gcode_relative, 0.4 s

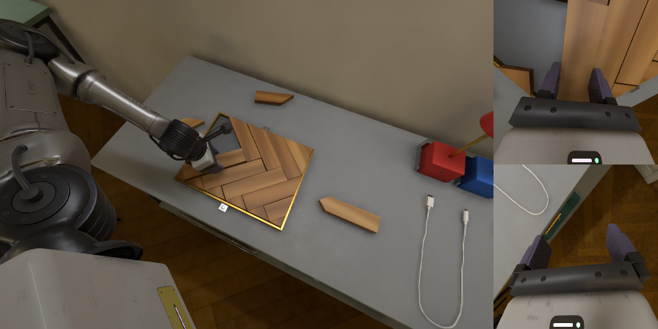R 415 -385 166, 48 -7 -88, -16 -99 0, 94. L 290 368 45, 37 -10 -92, -26 -97 0, 48. Base. Head 56 63. Camera 195 52 651, 25 37 -89, 83 -56 0

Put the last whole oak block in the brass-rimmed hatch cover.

T2 G91 G1 X-0.8 Y0.1 Z-2.7 A0.0 B0.0 C0.0 S40.0
